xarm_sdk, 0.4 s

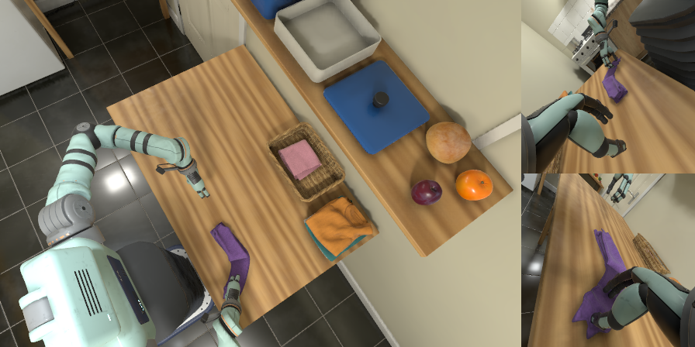R 317 -148 14, 3 3 -100, 71 70 5, 36, tips 12 15 105, 18 64 105, 3 64 105. L 388 209 102, 0 0 -100, -17 99 0, 39, tips 12 -13 104, 18 -65 105, 3 -66 105. Base. Camera 345 -118 1221, 23 22 -95, 84 -54 8
right.set_servo_cartesian([316.9, -148.0, 14.2, 177.4, 0.1, 134.7])
right.set_gripper_position(384)
right.move_thumb(12.1, 15.0, 104.6)
right.move_index(17.8, 64.2, 105.0)
right.move_middle(3.1, 63.8, 105.1)
left.set_servo_cartesian([387.9, 209.0, 101.8, -179.9, 0.0, -170.4])
left.set_gripper_position(415)
left.move_thumb(12.2, -13.5, 104.4)
left.move_index(17.7, -65.2, 105.0)
left.move_middle(3.4, -65.7, 105.1)
base.move(0.0, 0.0, 0.0)

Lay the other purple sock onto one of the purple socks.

right.set_servo_cartesian([320.1, -145.9, 11.9, 177.1, 0.0, 134.6])
right.set_gripper_position(0)
right.move_thumb(15.4, 44.3, 96.0)
right.move_index(16.8, 45.6, 100.9)
right.move_middle(3.7, 53.0, 102.5)
left.set_servo_cartesian([388.3, 208.8, 101.8, -179.9, 0.0, -170.4])
left.set_gripper_position(414)
left.move_thumb(12.3, -13.3, 104.4)
left.move_index(17.7, -65.2, 104.9)
base.move(0.0, -0.1, 0.0)
